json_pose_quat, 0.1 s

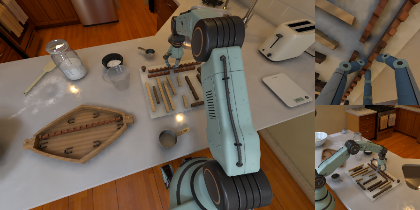R 614 -101 32, 0 0 -100, 100 -6 0, 28, tips 0 -7 146, 25 16 147, -25 16 147. Base. Camera 37 190 596, 49 -15 -86, -30 -96 0
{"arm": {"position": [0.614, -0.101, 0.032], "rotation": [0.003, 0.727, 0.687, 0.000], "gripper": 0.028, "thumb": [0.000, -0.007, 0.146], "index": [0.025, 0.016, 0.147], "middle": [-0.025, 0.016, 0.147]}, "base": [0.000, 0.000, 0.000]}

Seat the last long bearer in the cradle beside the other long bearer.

{"arm": {"position": [0.614, -0.100, 0.051], "gripper": 0.013, "thumb": [0.000, 0.003, 0.140], "index": [0.022, 0.007, 0.145], "middle": [-0.021, 0.007, 0.145]}}
